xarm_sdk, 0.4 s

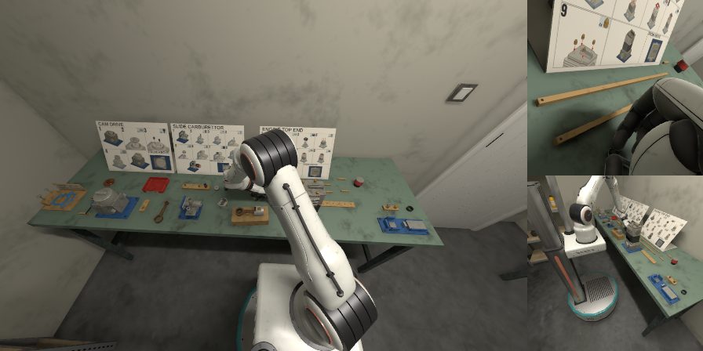R 569 189 801, -3 -9 -100, 52 -85 6, 0, tips 24 50 154, 26 80 156, 9 63 94, -14 59 84, -31 58 76. Base. Head 3 49. Camera 19 162 1632, 65 3 -76, 5 -100 0
arm.set_servo_cartesian([569.0, 188.6, 800.6, 176.4, 4.5, 30.9])
arm.set_gripper_position(0)
arm.move_thumb(24.0, 50.2, 153.7)
arm.move_index(25.9, 79.8, 156.4)
arm.move_middle(9.3, 62.7, 94.3)
arm.move_ring(-14.2, 58.9, 83.8)
arm.move_little(-30.8, 58.2, 75.9)
base.move(0.0, 0.0, 0.0)
head.move(3.1, 49.5)

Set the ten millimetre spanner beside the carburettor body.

arm.set_servo_cartesian([566.6, 235.7, 799.9, 176.5, 4.2, 51.8])
arm.set_gripper_position(3)
arm.move_thumb(24.3, 51.4, 153.7)
arm.move_index(25.8, 77.2, 155.2)
arm.move_middle(9.3, 62.8, 94.4)
arm.move_ring(-14.5, 59.3, 83.4)
arm.move_little(-30.2, 58.2, 75.9)
base.move(-0.1, -0.2, 0.0)
head.move(3.2, 49.5)
